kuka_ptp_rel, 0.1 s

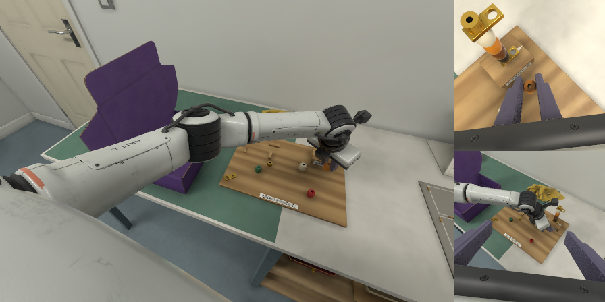R joints 72 62 -20 134 -82 89 35, 397 -168 428, 57 52 -63, 61 -78 -10, 128. L joints 73 -4 -82 50 -122 60 28, 646 -87 67, 41 -23 -88, -49 -87 0, 22. Torso joints 386. Base. Head 27 47. Camera 141 36 554, 61 31 -73, 45 -89 0

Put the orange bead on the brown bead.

L: PTP_REL {A1 1.11, A2 3.31, A3 0.61, A4 4.80, A5 0.63, A6 2.69, A7 1.61}
L: GRIP(0.0)
